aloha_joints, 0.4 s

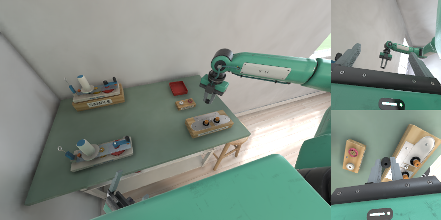R joints 102 69 -104 116 -88 85 -78, 504 -365 108, 1 0 -100, -83 -56 -1, 21. L joints -47 4 -17 127 145 -61 -136, 239 54 97, 48 -52 70, -80 -59 11, 110. Torso joints 577. Base. Head -17 48. Camera 127 -25 547, 64 -19 -74, -29 -96 0
[-0.818, 0.065, -0.305, 2.210, 2.531, -1.063, -2.372, 1.00, 1.783, 1.198, -1.822, 2.018, -1.539, 1.484, -1.355, 0.19, 0.577, 0.000, 0.000, 0.000, -0.296, 0.838]

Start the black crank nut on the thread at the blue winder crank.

[-0.818, 0.065, -0.306, 2.211, 2.530, -1.063, -2.372, 1.00, 1.790, 1.019, -1.816, 2.117, -1.518, 1.455, -1.564, 0.01, 0.577, 0.000, 0.000, 0.000, -0.293, 0.839]
